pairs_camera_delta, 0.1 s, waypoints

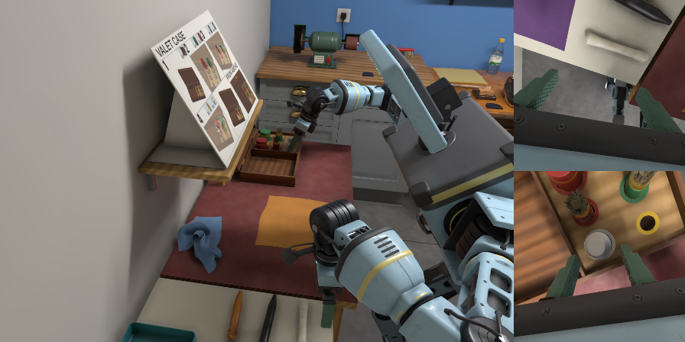R 148 -113 1631, -33 72 61, 37 -49 79, 58. L 142 272 880, -1 86 51, 6 -51 86, 110. Base. Camera 818, 2 -85 -52

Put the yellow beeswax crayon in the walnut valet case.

R: position x=+15 y=-1 z=-17 rotation rx=+0.8 ry=+3.0 rz=+2.5 | L: position x=+0 y=+0 z=+0 rotation rx=+0.5 ry=-0.2 rz=+0.3 | base forward=-1 left=+0 turn_left=+0.0
